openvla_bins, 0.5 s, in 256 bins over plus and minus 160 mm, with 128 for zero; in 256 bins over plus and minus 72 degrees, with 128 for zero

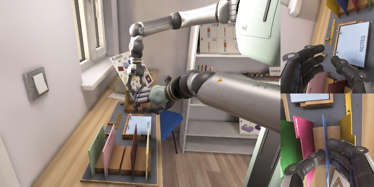R -26 -12 920, -2 98 18, -100 -4 7, 6, tips 0 -13 145, 23 10 147, 0 10 147, -23 11 146. L 8 50 649, -61 34 72, 72 61 33, 12, tips 0 16 145, 23 -14 146, 0 -14 146, -23 -14 147. Base. Camera 455, 0 -92 -38

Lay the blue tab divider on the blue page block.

128 117 123 127 128 128 1 128 133 127 128 124 127 128 124 127 128 124 127 95 107 87 135 153 97 26 128 128 128 128 128 128 128 128 128 128 128 128 128 128 128
